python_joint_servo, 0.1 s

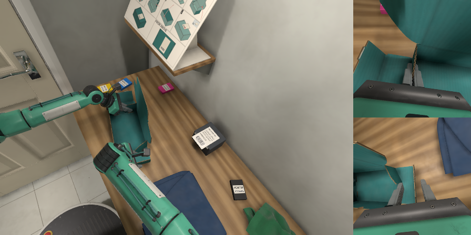R joints 52 13 -100 102 23 -81 117, 457 56 94, 44 7 -90, -26 -94 -20, 43. L joints 0 21 -2 88 40 -46 -28, 594 343 28, 65 -24 -72, -36 -93 -1, 2. Torso joints 831. Base. Camera 330 -204 803, 45 37 -81, 76 -64 13
right.servo_j([0.915, 0.234, -1.741, 1.782, 0.404, -1.408, 2.042])
right.gripper.move(0.043)
left.servo_j([-0.006, 0.373, -0.041, 1.534, 0.693, -0.801, -0.488])
left.gripper.move(0.002)
torso.move(0.831)
base.move(0.000, 0.000, 0.000)

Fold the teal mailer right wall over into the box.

right.servo_j([0.865, 0.177, -1.805, 1.669, 0.267, -1.417, 2.082])
left.servo_j([-0.007, 0.371, -0.045, 1.518, 0.704, -0.775, -0.507])
left.gripper.move(0.000)
